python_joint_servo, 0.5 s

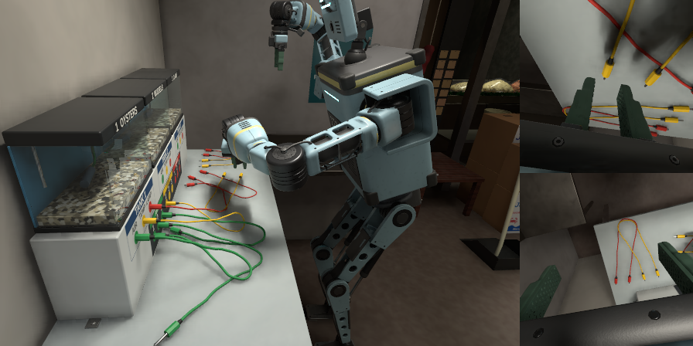R joints 23 126 34 119 -40 98 -136, 295 -316 401, 0 0 -100, 0 100 0, 110. L joints 90 22 -77 95 87 -71 -32, 462 -29 67, -9 -48 -87, 99 -17 -1, 26. Torso joints 456. Base. Camera 479 1061 545, -8 -90 -42, -100 7 3
right.servo_j([0.395, 2.205, 0.596, 2.082, -0.707, 1.704, -2.380])
right.gripper.move(0.110)
left.servo_j([1.566, 0.384, -1.352, 1.657, 1.511, -1.233, -0.553])
left.gripper.move(0.026)
torso.move(0.456)
base.move(0.000, 0.000, 0.000)

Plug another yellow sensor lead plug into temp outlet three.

left.servo_j([1.516, 0.331, -1.382, 1.595, 1.462, -1.190, -0.579])
left.gripper.move(0.023)
